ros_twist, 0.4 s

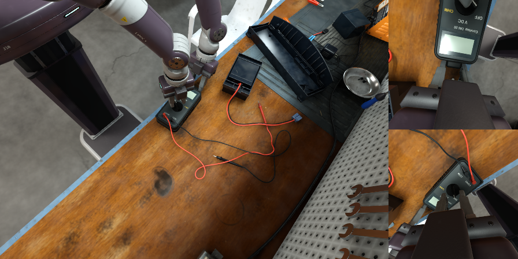R 414 167 83, 0 0 -100, -44 -90 1, 30. L 395 290 23, 5 -34 -94, -99 -15 0, 36. Camera 672 -90 693, -22 33 -92, 74 66 6

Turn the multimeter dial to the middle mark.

right_twist: {linear: {x: 0.000, y: -0.001, z: -0.036}, angular: {x: 0.00, y: 0.00, z: 0.00}}
right_gripper: {position: 0.030}
left_twist: {linear: {x: 0.000, y: 0.000, z: 0.000}, angular: {x: 0.00, y: 0.00, z: 0.00}}
left_gripper: {position: 0.000}
